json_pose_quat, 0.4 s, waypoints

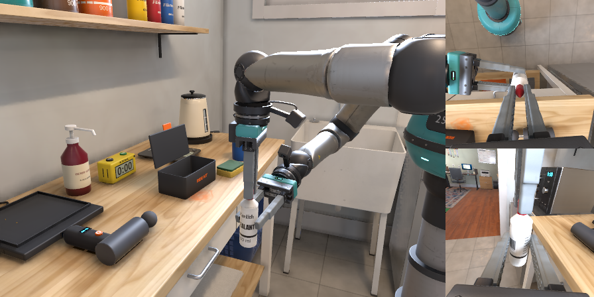R 378 -158 1004, 84 49 -24, 50 -87 -1, 34. L 383 -154 1071, -1 -1 -100, 68 73 -1, 14. Camera 667 371 1341, -38 -88 -30, -92 39 1
{"right": {"position": [0.378, -0.158, 1.004], "rotation": [0.164, -0.762, -0.202, -0.593], "gripper": 0.034}, "left": {"position": [0.383, -0.154, 1.071], "rotation": [0.004, -0.365, -0.931, 0.004], "gripper": 0.014}}

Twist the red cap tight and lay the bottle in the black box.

{"right": {"position": [0.378, -0.158, 1.005], "rotation": [0.165, -0.762, -0.202, -0.593], "gripper": 0.031}, "left": {"rotation": [0.004, -0.370, -0.929, 0.004], "gripper": 0.029}}
